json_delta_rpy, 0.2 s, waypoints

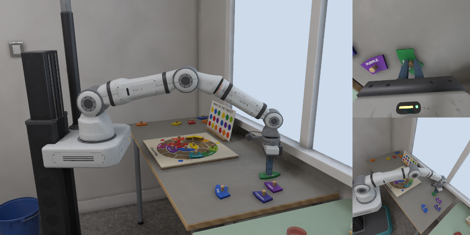R 785 -53 23, -1 0 -100, 7 100 0, 13. Base. Camera 482 -1238 575, -6 96 -26, 100 6 -2

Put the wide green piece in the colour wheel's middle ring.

{"arm": {"position": {"x": -0.4, "y": -0.1, "z": 4.4}, "grip": 0.00}}
